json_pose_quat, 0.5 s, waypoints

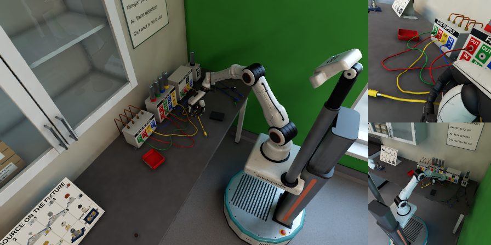R 634 -71 884, -26 25 -93, 70 71 0, 0, tips 26 58 154, 27 74 155, 9 64 88, -14 61 79, -31 60 72. Base. Camera 70 903 2049, 39 -55 -73, -86 -51 -7
{"arm": {"position": [0.634, -0.071, 0.884], "rotation": [0.168, -0.372, -0.910, -0.068], "gripper": 0.000, "thumb": [0.026, 0.058, 0.154], "index": [0.027, 0.074, 0.155], "middle": [0.009, 0.064, 0.088], "ring": [-0.014, 0.061, 0.079], "little": [-0.031, 0.060, 0.072]}, "base": [0.000, 0.000, 0.000]}

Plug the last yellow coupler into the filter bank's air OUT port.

{"arm": {"position": [0.660, -0.099, 0.854], "rotation": [0.163, -0.373, -0.911, -0.067], "thumb": [0.030, 0.091, 0.132], "index": [0.034, 0.045, 0.133], "middle": [0.009, 0.063, 0.089], "ring": [-0.014, 0.062, 0.079], "little": [-0.031, 0.059, 0.072]}}
